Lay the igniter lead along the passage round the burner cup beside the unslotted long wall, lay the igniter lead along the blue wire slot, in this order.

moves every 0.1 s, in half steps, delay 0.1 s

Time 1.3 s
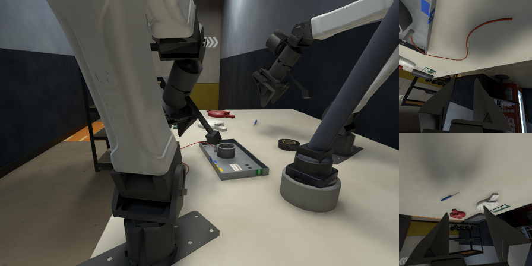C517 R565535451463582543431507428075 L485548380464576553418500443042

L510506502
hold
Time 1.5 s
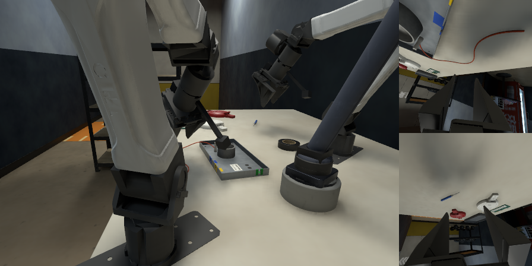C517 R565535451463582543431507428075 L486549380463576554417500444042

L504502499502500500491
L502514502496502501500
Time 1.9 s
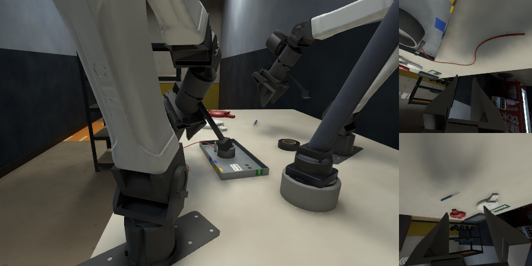C517 R565535451463582543431507428075 L485550380463577553417498444028

L486548508486506502500
L491544507492504501500
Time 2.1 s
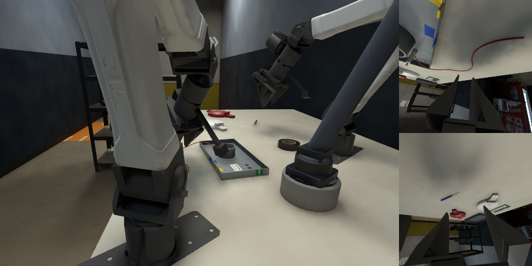C517 R565535451463582543431507428075 L484555381463580548416494446028

L497542504496502499500
L500540502
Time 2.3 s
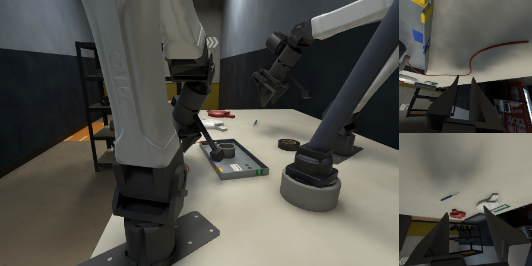C517 R565535451463582543431507428075 L483560382464581547416493447028

L500536498
L500526498
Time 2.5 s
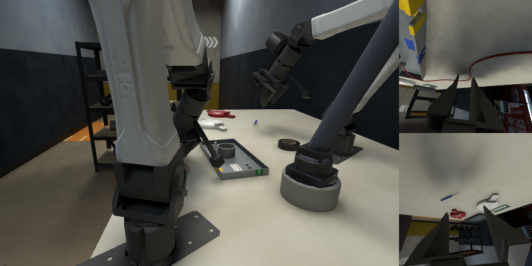C517 R565535451463582543431507428075 L483563382464581546416492447028

L500520498498502498478
hold
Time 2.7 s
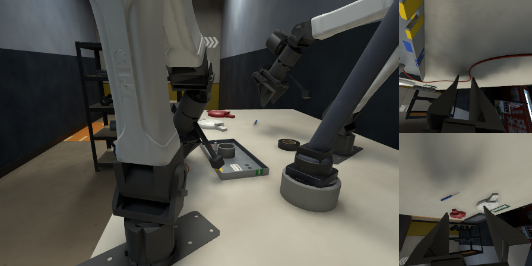C517 R565535451463582543431507428075 L483563382464581547415493448019

L499522494498500500500
hold
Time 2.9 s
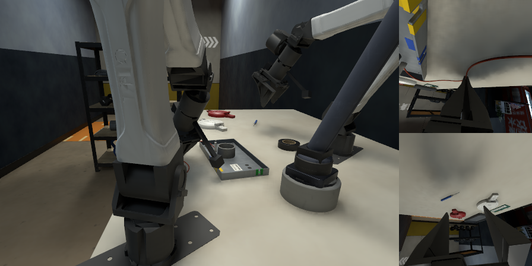C517 R565535451463582543431507428075 L483563383465580548415494447002

hold
hold
L500498490496502497500
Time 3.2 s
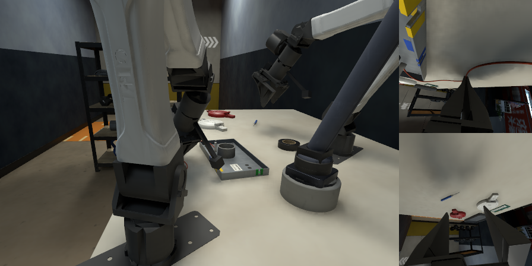C517 R565535451463582543431507428075 L483563383464580548415493447002

L499476492496504497500
L504454499498506498500
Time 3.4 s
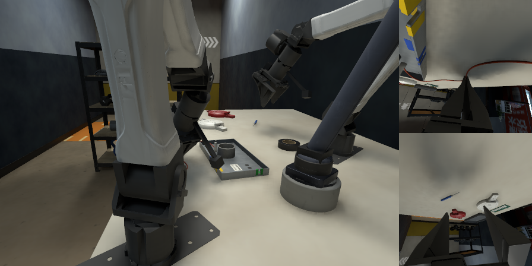C517 R565535451463582543431507428075 L483562382465581547415493448002

L509436516505508497500
L517428531509510495500
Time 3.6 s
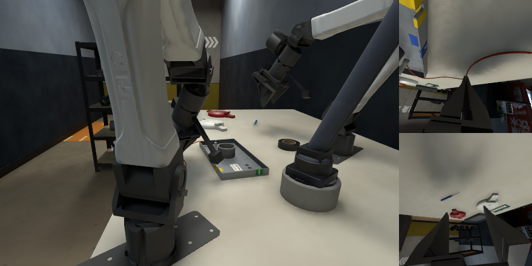C517 R565535451463582543431507428075 L484558382466581547414493450002

L530430540509514495500
L539436547507516495500
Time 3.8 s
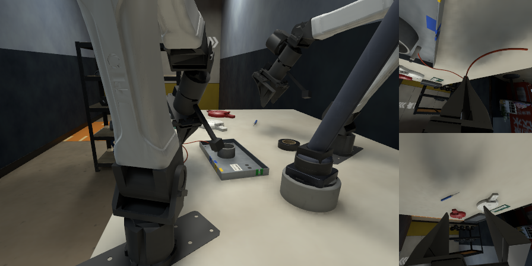C517 R565535451463582543431507428075 L485551385469580551412496453002

L548440555507520495500
L556444564507524495500
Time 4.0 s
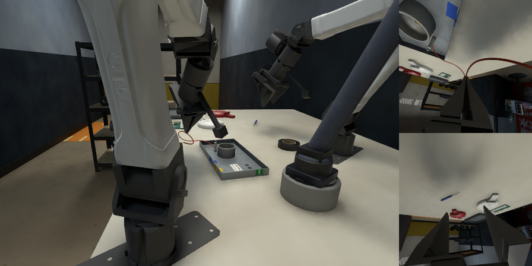C517 R565535451463582543431507428075 L489545390473579555409499458002

L563446574507528497500
L566450578507534497500
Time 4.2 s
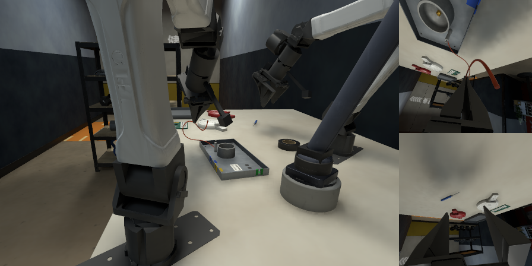C517 R565535451463582543431507428075 L495539396479578559406501465002

L564454580505538497500
L566466580505540497500
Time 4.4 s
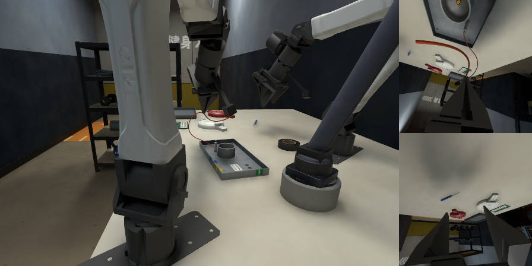C517 R565535451463582543431507428075 L503533406489577563402503480002

L571480581504540499500
L580498579504538499500
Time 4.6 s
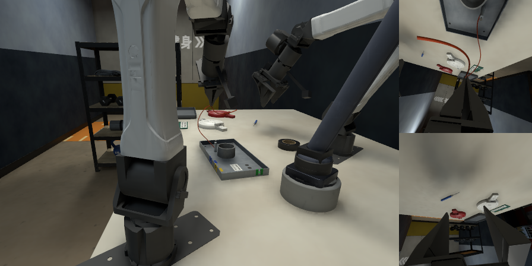C517 R565535451463582543431507428075 L509531413498576565400504493002

L587508574502536498500
L598516567502536498500
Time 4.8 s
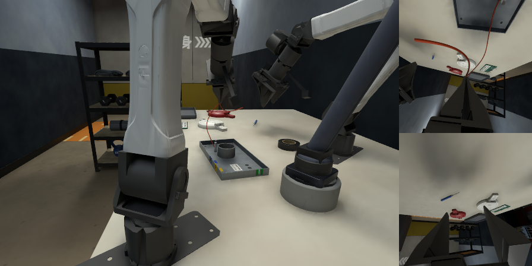C517 R565535451463582543431507428075 L517531420506576565400504504002

L606522559502536498500
L608528533502538498500
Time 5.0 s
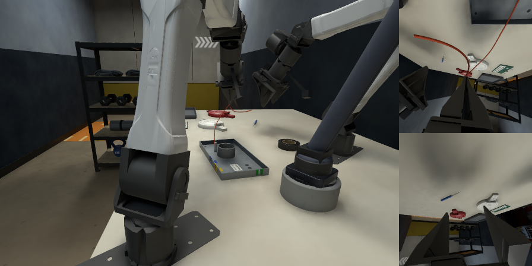C517 R565535451463582543431507428075 L527533426514575564401504516002

L605532506502540500500
L600538474500540500500
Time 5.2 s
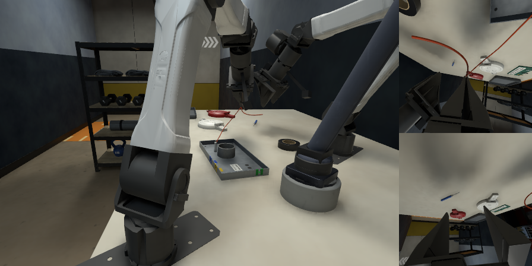C517 R565535451463582543431507428075 L535535427520575563403505526002

L593544455500540500500
L583548439500538500500
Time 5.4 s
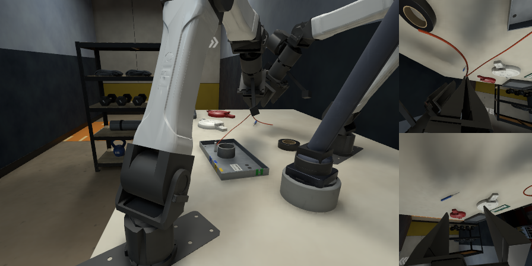C517 R565535451463582543431507428075 L544539424528575559408504538002

L572552435498534500500
L545536453498522500500
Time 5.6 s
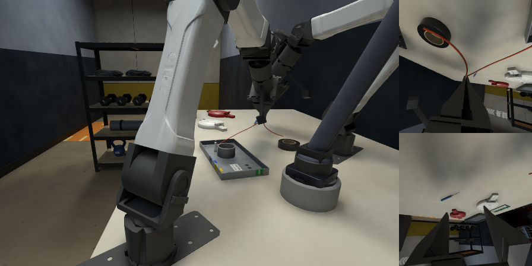C517 R565535451463582543431507428075 L552544418535576555413504550002

L519512481
hold
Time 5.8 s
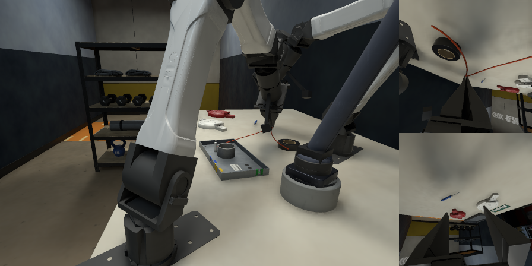C517 R565535451463582543431507428075 L555547414538576552416504555002

hold
L503496494500504498500
L510508465499512496500
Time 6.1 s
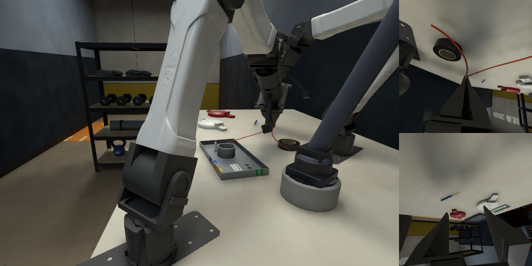C517 R565535451463582543431507428075 L556548413538576552417505555002

L514520431497520493500
L516524405495526493500
